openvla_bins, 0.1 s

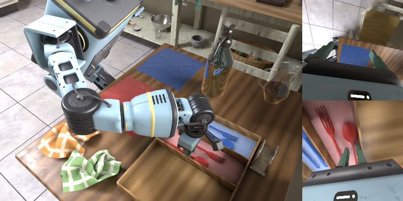R 131 174 758, 0 71 71, -60 57 -57, 22. L 179 -485 1138, 0 70 71, 79 44 -43, 110. Base. Camera 1446, 0 -71 -71

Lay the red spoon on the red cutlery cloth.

128 128 128 128 128 128 51 128 128 128 128 128 128 255 128 128 128
